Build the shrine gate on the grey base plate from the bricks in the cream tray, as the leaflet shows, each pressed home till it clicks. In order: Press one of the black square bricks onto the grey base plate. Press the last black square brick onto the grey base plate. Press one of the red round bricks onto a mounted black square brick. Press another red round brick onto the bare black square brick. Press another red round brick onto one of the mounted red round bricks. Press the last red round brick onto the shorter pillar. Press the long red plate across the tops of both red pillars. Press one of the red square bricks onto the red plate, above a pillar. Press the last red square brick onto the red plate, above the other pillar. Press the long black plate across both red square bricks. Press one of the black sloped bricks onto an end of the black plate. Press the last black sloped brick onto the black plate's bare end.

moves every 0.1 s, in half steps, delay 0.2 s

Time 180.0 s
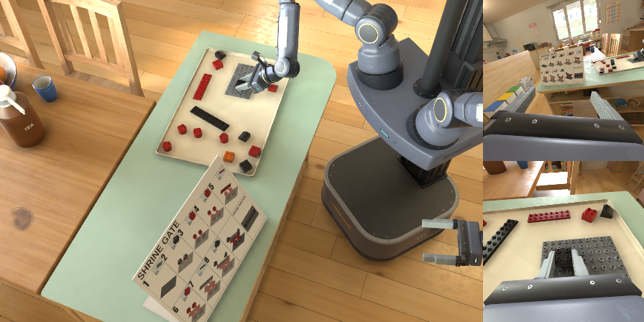C556 R474869585425561526532500595031e524786632 L594807394403516518523533592110e652740436

R502510500498500498500
R500504502500500502515
R500502500
hold
hold
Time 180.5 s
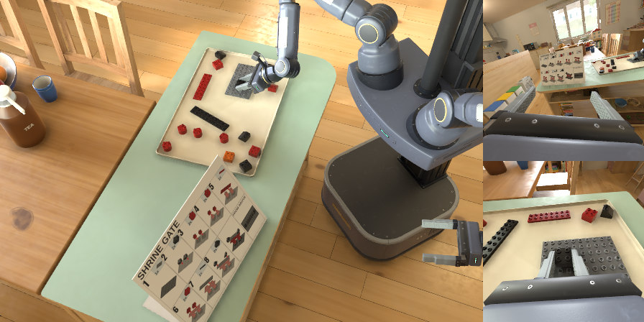C556 R474869585425561526532500595031e524787632 L594808394403516518523533592110e652741436

hold
hold
R503486505
R503468505500500498460
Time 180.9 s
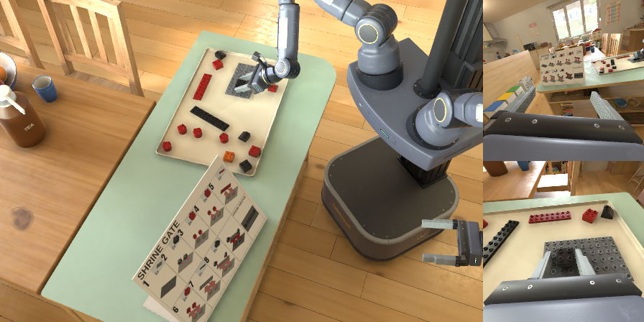C556 R474869585424560526532500595046e524787632 L594807394403516518523533592110e653740436

R503456505498500498460
R503460505498500498460
R503478505
hold
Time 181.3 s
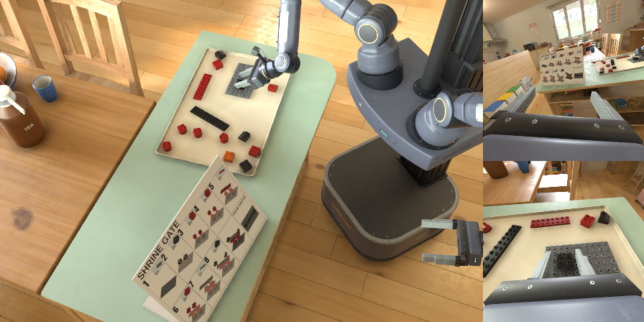C556 R474862585425561526532500595046e526781632 L594807394403516518523533592110e652740436

R500500500500500500468
hold
hold
R502498502
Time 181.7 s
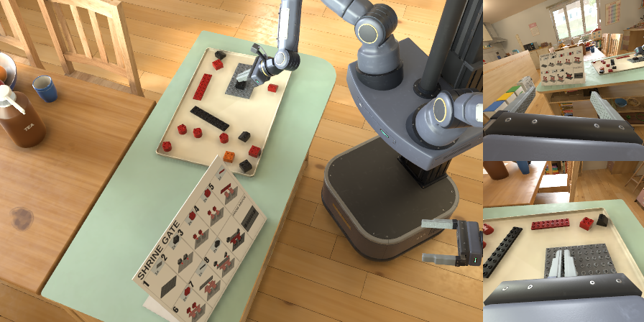C556 R474861586425561526532500595000e527778633 L594807394403516518523533592110e652740436

hold
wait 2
R502510500
R502520500
R500526500498500498500
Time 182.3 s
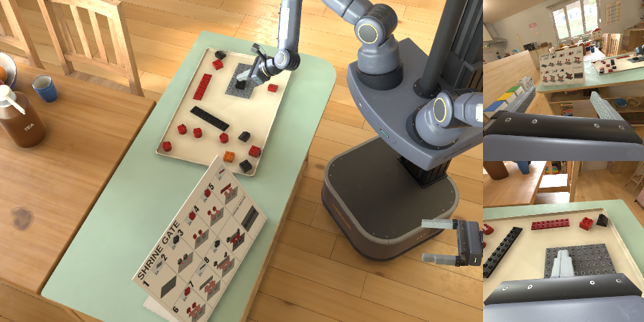C556 R474861586425561526532500595000e527778633 L594807394403516518523533592110e652740436

R502528500497500493500
R504530501497500493500
R504538503498500491500
R505540505
